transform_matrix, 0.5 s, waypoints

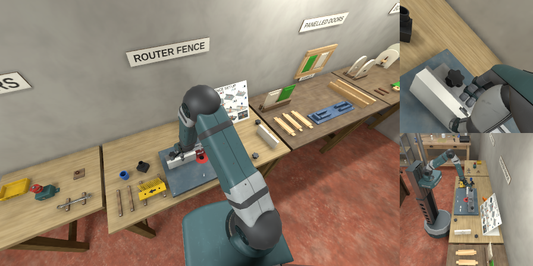R 507 191 98, -15 -4 -99, 93 33 -16, 31, tips 15 21 124, 21 68 125, 4 68 125. Base. Camera 14 160 925, 62 -11 -78, -17 -99 0
matrix: -0.336 0.929 -0.153 0.507 0.942 0.334 -0.039 0.191 0.015 -0.158 -0.987 0.098; gripper: 0.031; thumb: 0.015 0.021 0.124; index: 0.021 0.068 0.125; middle: 0.004 0.068 0.125
base: 0.000 0.000 0.000

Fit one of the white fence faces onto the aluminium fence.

matrix: -0.338 0.929 -0.153 0.507 0.941 0.336 -0.037 0.192 0.017 -0.157 -0.987 0.090; gripper: 0.016; thumb: 0.015 0.026 0.124; index: 0.021 0.067 0.125; middle: 0.004 0.067 0.125
base: 0.000 0.000 -0.001
